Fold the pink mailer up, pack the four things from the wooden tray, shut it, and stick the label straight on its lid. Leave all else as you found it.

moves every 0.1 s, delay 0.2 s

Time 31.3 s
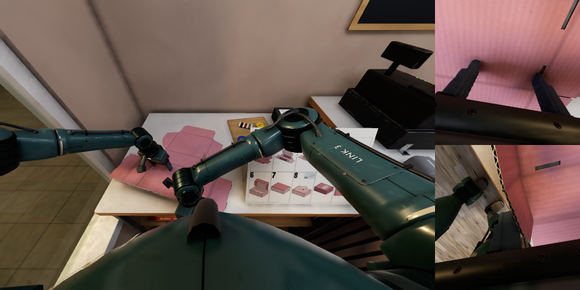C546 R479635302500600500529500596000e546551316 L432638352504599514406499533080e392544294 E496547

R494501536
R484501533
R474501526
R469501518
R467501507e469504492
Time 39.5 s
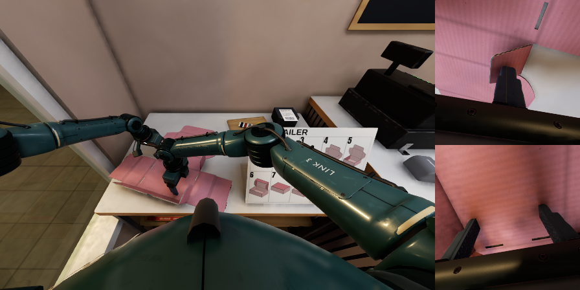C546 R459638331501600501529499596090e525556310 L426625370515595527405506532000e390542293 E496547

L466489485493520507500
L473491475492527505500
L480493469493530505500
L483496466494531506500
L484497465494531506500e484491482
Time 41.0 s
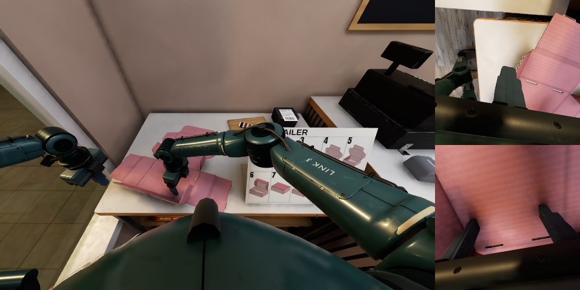C546 R460638331501600501529499596090e525556310 L393618315500600501523499597000e364534252 E496547

L502540510e507507525
L506531523e511505534
L508518532e514504537
L509509536
L509504537
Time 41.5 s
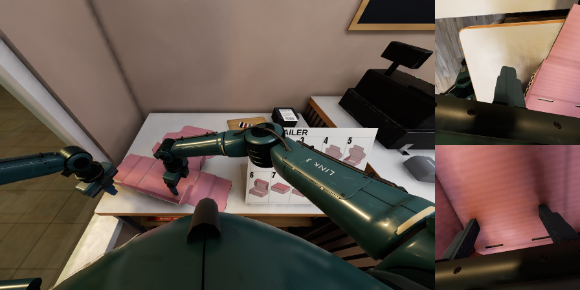C546 R459638331501600501529499596090e525556310 L395635321500600500529500596000e369538265 E496547

L513503535
L517502532
L524501525
L530501516
L533501506e512499515
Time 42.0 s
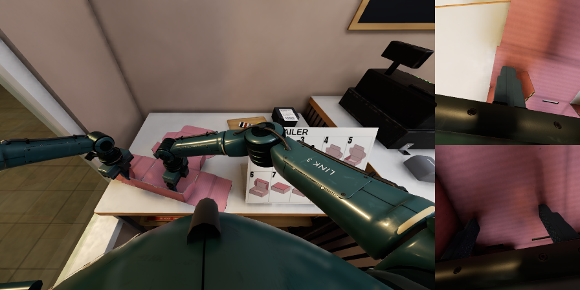C546 R459638331501600501529499596090e525556310 L404635337500600500529500596000e378540280 E496547

L532502497e509497511
L528502489
L522502482
L514502479
L509502479
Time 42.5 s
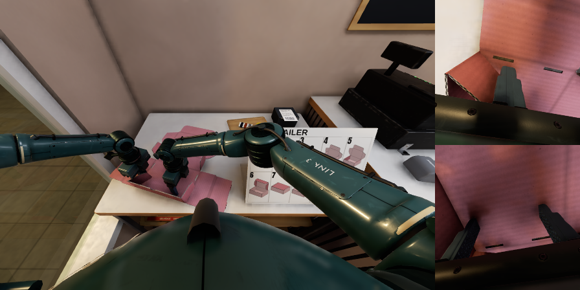C546 R459639331501600501529499596090e525556310 L420635334500600501529500596000e381540285 E496547

L504502487
L499500499
L494493513
L489483524
L485473525
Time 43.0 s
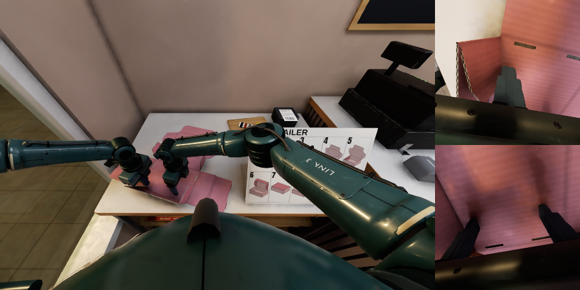C546 R459639331501600501529499596090e525556310 L422634330500600501529499596000e380539283 E496547

L483465520e496484497
L482464514e494481492
L484468509
L490482505
hold
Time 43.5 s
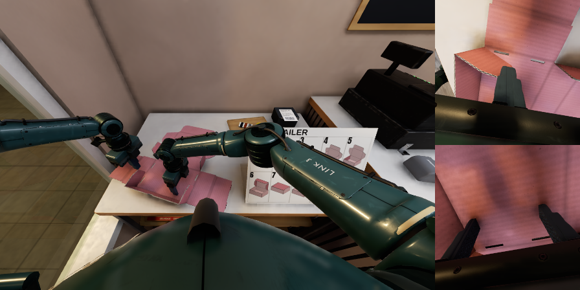C546 R459638331501600501529499596090e525556310 L413616339500600501529499596000e377531280 E496547

L499502502
hold
L499502502
hold
L500502504500501500540
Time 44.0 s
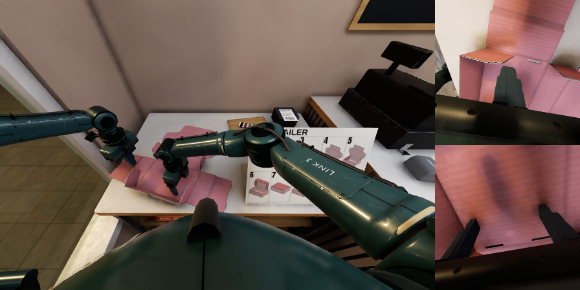C546 R459638331501600501529499596090e525556310 L413614339500600500529500596000e377531280 E496547

L502503511501501499540
L504503518502500499540
L506503524504500499540
L508503529505501498540
L509503531505502498540
